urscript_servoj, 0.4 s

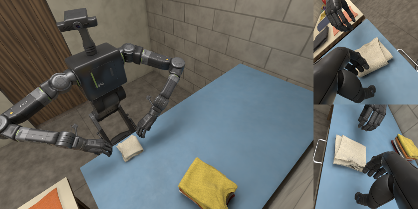R joints 44 81 -64 125 91 -38 -28, 335 -236 901, 4 8 -100, 47 88 9, 46, tips 15 16 124, 21 77 125, 4 77 125, -13 78 121, -27 80 109. L joints 72 38 -90 103 101 -48 -42, 373 21 885, -5 -9 -99, 11 99 -10, 39, tips 15 -21 124, 21 -75 125, 4 -77 125, -13 -76 122, -28 -78 109. Torso joints 325. Base. Camera 956 -282 1712, -59 42 -69, 65 75 -9
servoj([0.7596, 1.4084, -1.1093, 2.1874, 1.5864, -0.6647, -0.4866]) # right
rq_move(133) # right
set_thumb([0.015, 0.016, 0.124]) # right
set_index([0.021, 0.077, 0.125]) # right
set_middle([0.004, 0.077, 0.125]) # right
set_ring([-0.013, 0.078, 0.121]) # right
set_little([-0.027, 0.080, 0.109]) # right
servoj([1.2509, 0.6581, -1.5634, 1.7987, 1.7692, -0.8453, -0.7313]) # left
rq_move(151) # left
set_thumb([0.015, -0.021, 0.124]) # left
set_index([0.021, -0.075, 0.125]) # left
set_middle([0.004, -0.077, 0.125]) # left
set_ring([-0.013, -0.076, 0.122]) # left
set_little([-0.028, -0.078, 0.109]) # left
set_torso([0.325])
set_base([0.000, 0.000, 0.0000])

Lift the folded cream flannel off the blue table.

servoj([1.2118, 0.5965, -1.5589, 1.7655, 1.7590, -0.8041, -0.7653]) # left
rq_move(143) # left
set_thumb([0.015, -0.018, 0.124]) # left
set_middle([0.004, -0.075, 0.125]) # left
set_ring([-0.013, -0.075, 0.122]) # left
set_little([-0.027, -0.078, 0.109]) # left
